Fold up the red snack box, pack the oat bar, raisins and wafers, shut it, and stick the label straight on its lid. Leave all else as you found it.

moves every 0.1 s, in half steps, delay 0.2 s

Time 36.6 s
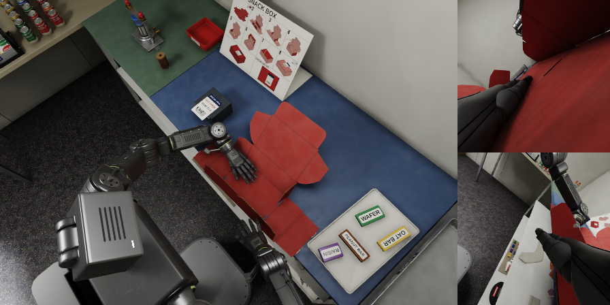C563 R487779292498600503453496588025t547587562i522621581m503629585r480620584l458603566e523710206 L476793368525590464447544573025t547413563i523379580m504371585r486378581l467397572e393741372

R598490497492486496500r502500500l504500503
R605474537490482494500l501499503 Li501506506m503508508
R598468565490474492500l501500502 Lt501501501m503509508
R578468584488468492500l502500502e541504597 Li501506507r502507507
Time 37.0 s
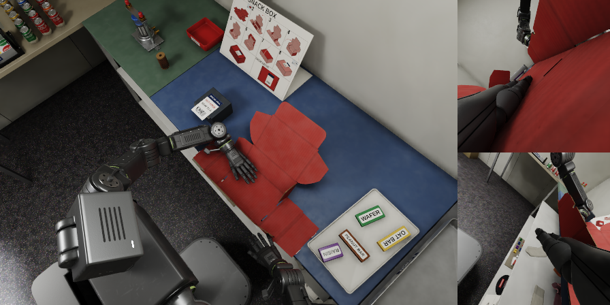C563 R499783283499600501447499585025t547587562i522621581m503629585r485622581l462603570e522704200 L476793368525590464448544573025t547413563i523379581m504371585r485378582l467397572e393741372

R553470594488462490500e541504611 Ll499501501
R529474595488460488500r498500499l503500500e535504617 Lt500501501m503509509
R503478588488458486500m500499501e527500615 Li501506506
R478482575488460486500m499500501l501500500 Lt500500501i501505505
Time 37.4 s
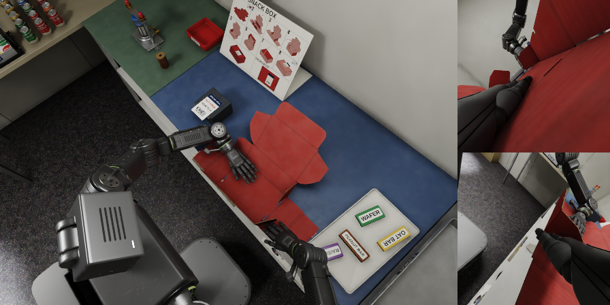C563 R513779294504600495433506574025t547587562i522621581m504628586r487621582l465603572e528705213 L476792368525590464448544573025t546413563i523379581m504371585r485378582l467397572e393741372

R460484563490462484500l500499500 Lt501501501
R449488549490466486500m499502498r500500501l500502498 Lt500500501i501506506
R449492539492472488500m499502498 Lt501501501m503509510
R457494527494480490500m500501498
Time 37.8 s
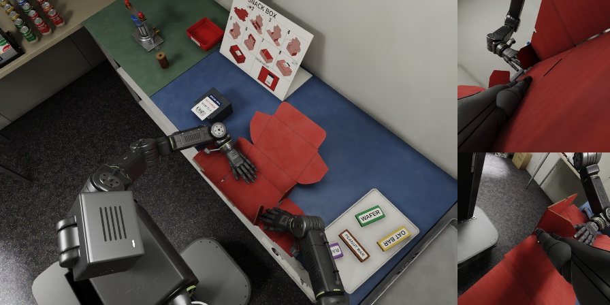C563 R512775307513599491419516556024t547587562i522621581m504627588r485621581l467601575e531705231 L476793368525590464448544573025t546413563i523379581m504371585r485378582l466397572e393741372

R469496517496486494500i501501499l500500499
Rl500500499
R492498504r500500499 Li501507507m503511510
Ri502501499 Ll500500501
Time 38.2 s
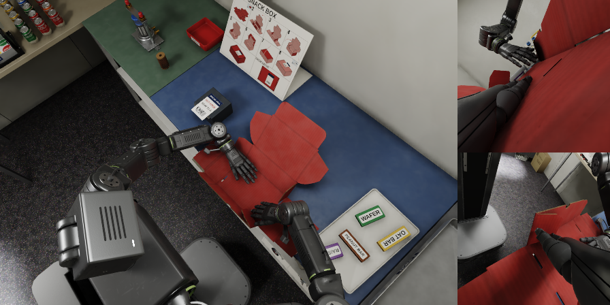C563 R506774312521597489413523543024t547587562i522620582m503628586r485621582l467603572e531705240 L476793368525590464448544573025t546413563i523379581m503371585r485378582l466397572e393741372

Lm503510509
R498500500i502501498 Lt502501500r502507507
Ri501502498 Ll501500500
Ri501501499
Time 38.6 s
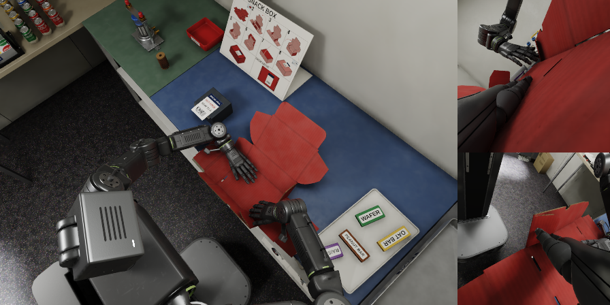C563 R505774313521597489412524542025t547587562i522621582m504629585r485621582l467603571e531705241 L476792368525590464448544573025t546413563i523379581m504371585r485378582l466397572e393741372

R498500500r500500501 Lt501501501
R496500500i501501498 Lt502501501m504509509
Ll499500500
Ri501501499 Lt501501500
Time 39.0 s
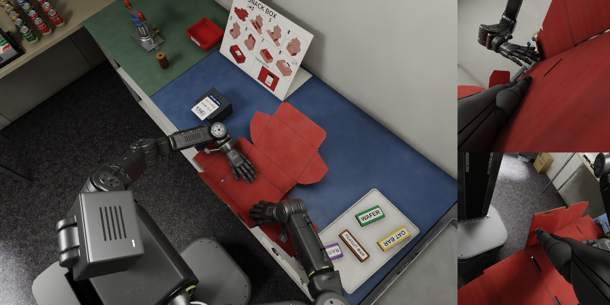C563 R505774313521597489412523542025t547587562i523622580m504629585r485622582l467603571e531705241 L476792368525590464448544573025t546413562i523379581m504371585r485378582l467397572e393741372

Ri501499501 Lm503510510l500500499
Rr500500499 Lr502507508
Lt503502500
Lt504502501
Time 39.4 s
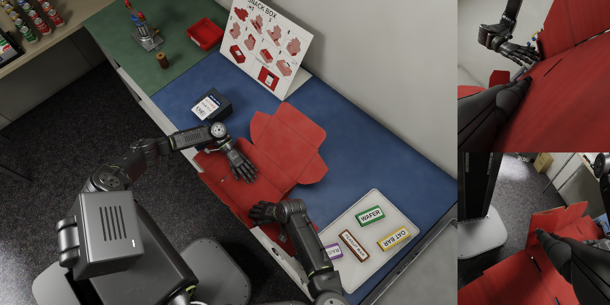C563 R504774313521597489412523542025t547587562i523622580m504629585r485621582l467603571e531705241 L476792368525590464448544573025t546413562i523379581m504371585r485378582l467397572e393741372

R508498494502504500500i500499501 Lt500500501
R518498485502508502500 Lt499500501l499500498
R539498469506518508500i500499502 Lt498500501i500506507r502508508l499500498
R557500454508526514500i501498502r500500501 Lt499500501l500500498
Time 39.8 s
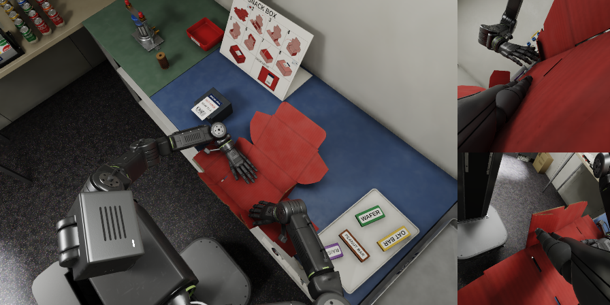C563 R505774312521597490413523543025t547587562i522621581m504629585r485621581l467603571e531705241 L476792368525590464448544573025t547413562i523380581m504371585r485378582l467397572e393741372

R566502434510534514500i501499501 Ll500499497
R562504420512540514500 Lt498500501i501507507r502507507l500498496
R551506409512544512500i500501499e479484383 Li501508508l500498495
R541508405512546512500 Lt497500500l499498495
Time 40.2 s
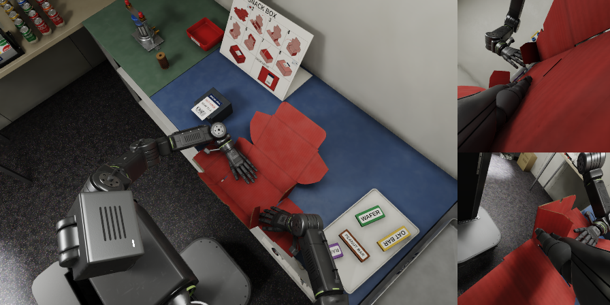C563 R514774304512599492419515557024t547587562i523619583m504629585r485622582l467603571e531705229 L476792368525590464448544573025t546413562i522379581m503371585r485378582l466397572e393741372

R527510403510546510500i499501499r500500499 Lt498500500i501507507m504510510r503506506l500498497
R517510404508546510500 Lt500500501l500499498
R505510408504548510500 Li501507506l500499499
R495510410502548508500 Lt501500500i501506506
